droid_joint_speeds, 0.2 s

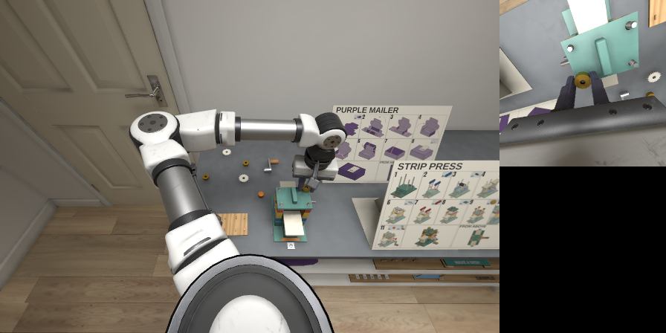R joints -36 95 91 124 86 87 98, 596 -175 151, 0 0 -100, 11 99 0, 26. Torso joints 683. Base. Head 0 50. Camera 247 0 670, 64 0 -77, 0 -100 0

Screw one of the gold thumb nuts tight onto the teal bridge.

[0.00, 0.00, 0.00, 0.00, 0.00, 0.00, -0.02, 0.68, 0.000, 0.000, 0.000, 0.00, 0.00, 0.00]
